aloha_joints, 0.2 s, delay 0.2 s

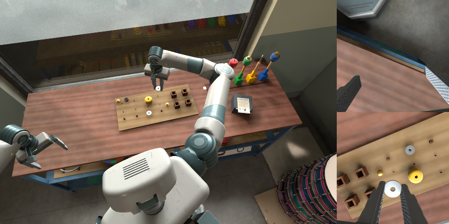R joints 68 64 -61 107 -97 101 -81, 554 -424 224, 0 0 -100, 86 52 0, 31. L joints 90 46 -86 110 -88 94 -115, 570 234 253, 0 0 -100, 0 100 0, 128. Torso joints 751. Base. Camera -17 -4 1176, 37 -32 -87, -67 -74 -1
[1.577, 0.800, -1.504, 1.926, -1.544, 1.636, -2.014, 1.00, 1.189, 1.115, -1.062, 1.867, -1.686, 1.769, -1.418, 0.24, 0.751, 0.000, 0.000, 0.000]

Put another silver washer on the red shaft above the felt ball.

[1.577, 0.799, -1.504, 1.925, -1.544, 1.636, -2.014, 1.00, 1.199, 1.331, -1.004, 1.823, -1.607, 1.790, -1.652, 0.16, 0.751, 0.000, 0.000, 0.000]
